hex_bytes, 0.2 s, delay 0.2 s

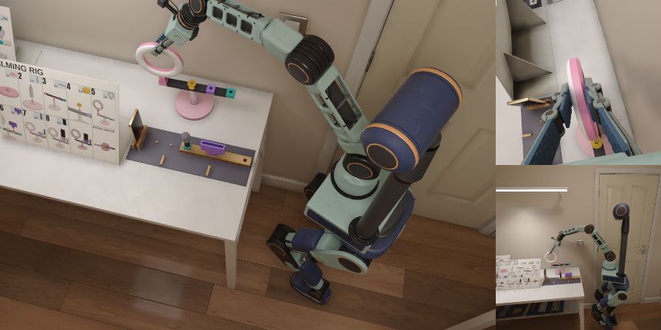R -250 1225 1022, -58 81 13, 21 -1 98, 20. Base. Camera 1511, 2 89 45, 100 -2 0

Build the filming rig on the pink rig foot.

7D47F9839800800800EF9800800800
